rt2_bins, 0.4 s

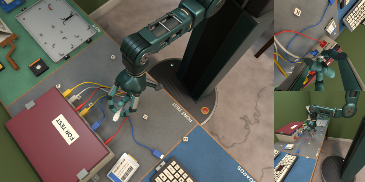R 418 105 914, 63 36 -68, 60 33 73, 24, tips 0 29 107, 13 7 150, -14 8 151. Base. Camera 444 300 1594, -15 -31 -94, -87 50 -3

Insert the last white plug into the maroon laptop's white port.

0 169 113 124 127 128 73 240 128 128 128 128 128 128 128 128 128 128 128 128
